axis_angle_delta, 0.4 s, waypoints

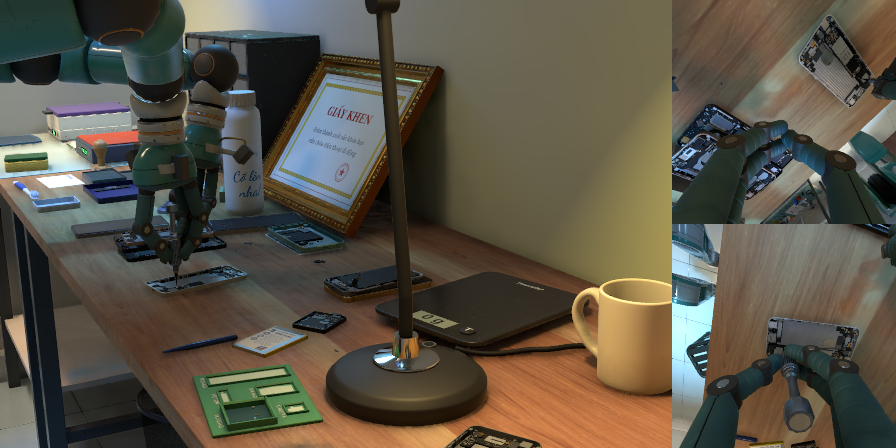R 499 -83 57, 1 0 -100, 94 34 1, 3, tips 0 -9 145, 12 9 146, -12 13 145. L 562 49 56, -29 -12 -95, -70 -65 29, 0, tips 0 6 145, 12 -4 146, -12 -3 146. Base. Camera 172 -1256 391, 43 87 -25, 90 -45 -2

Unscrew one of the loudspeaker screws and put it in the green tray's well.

right position: -0.1 -0.1 0.3; rotation: -0.40 0.88 -0.25 0.1; gripper: 0.0; thumb: 0.0 1.4 -0.7; index: 0.0 -0.4 -0.2; middle: 0.0 -1.8 -0.8
left position: 0.0 0.0 0.0; thumb: 0.0 -0.2 -0.1; index: 0.0 0.2 -0.1; middle: 0.0 0.2 0.0
base: 0.0 0.0 0.0
